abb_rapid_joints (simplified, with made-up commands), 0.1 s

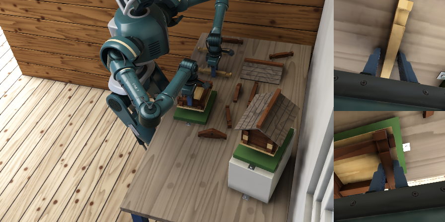R joints 74 38 -83 128 -102 95 80, 321 -105 103, 0 0 -100, 15 -99 0, 17. L joints 88 60 -120 132 -113 68 -96, 301 224 14, 0 0 -100, 13 -99 0, 36. Torso joints 381. Base. Camera 924 -1248 1359, -38 59 -71, 88 47 -8
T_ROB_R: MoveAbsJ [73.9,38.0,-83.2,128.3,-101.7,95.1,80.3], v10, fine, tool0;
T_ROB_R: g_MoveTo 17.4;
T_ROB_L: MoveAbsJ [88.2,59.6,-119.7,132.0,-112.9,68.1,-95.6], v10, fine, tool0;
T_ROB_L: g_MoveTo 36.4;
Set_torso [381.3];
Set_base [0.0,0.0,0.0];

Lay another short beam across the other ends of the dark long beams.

T_ROB_R: g_MoveTo 31.4;
T_ROB_L: g_MoveTo 0.4;
Set_base [0.1,0.0,0.0];
